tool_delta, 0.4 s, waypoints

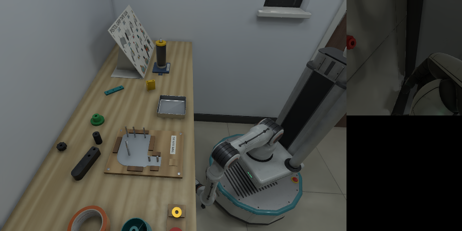R 129 1319 717, 13 53 84, -99 2 14, 29, tips 21 32 176, 22 103 178, 9 62 105, -14 57 94, -31 56 85. Base. Camera 1481, 1 70 71, 100 -2 0

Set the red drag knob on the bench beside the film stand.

R647508434455512475501t500500500i499499500m500500500r500500500l500500500 B500500500
